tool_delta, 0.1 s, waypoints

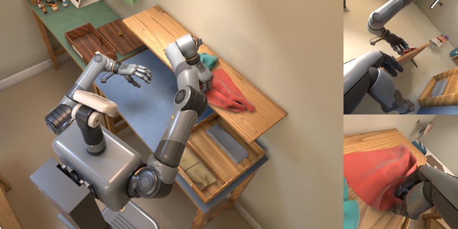R 194 1042 889, 1 100 1, 73 0 -68, 17, tips 17 28 124, 25 62 125, 6 63 125, -14 61 121. L -87 1149 984, 73 64 -22, -62 77 18, 70, tips 17 -3 123, 27 -89 125, 6 -90 125, -16 -90 121. Base. Camera 2259, 4 82 57, 100 -5 0

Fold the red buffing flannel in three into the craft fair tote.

R500504504501499499486t500508499i499491499m500493500r501492500 L499500500500500500501t500500500i500500500m500501500r500501500 B500500500
